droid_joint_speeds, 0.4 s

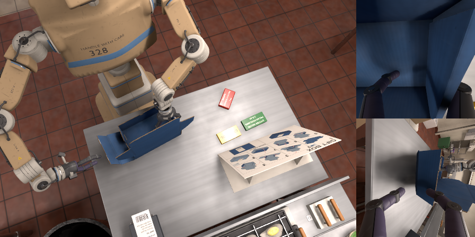R joints 84 50 -114 60 -35 64 31, 440 -291 913, -2 84 -54, -1 54 84, 45, tips 0 -31 146, 0 30 147. L joints 91 1 -114 83 -62 -11 83, 434 75 837, 24 -3 -97, -1 100 -3, 70, tips 0 44 146, 0 -43 146. Torso joints 517. Base. Camera 777 -82 2081, -27 16 -95, 48 88 1

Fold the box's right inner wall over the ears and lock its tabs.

[-0.10, -0.01, 0.14, 0.08, 0.04, -0.12, 0.05, 0.64, 0.000, 0.000, 0.000, 0.000, 0.000, 0.000, 0.00, 0.00, 0.00, 0.00, 0.00, 0.00, 0.00, 0.34, 0.000, 0.000, 0.000, 0.000, 0.000, 0.000, 0.000, 0.000, 0.000, 0.000]
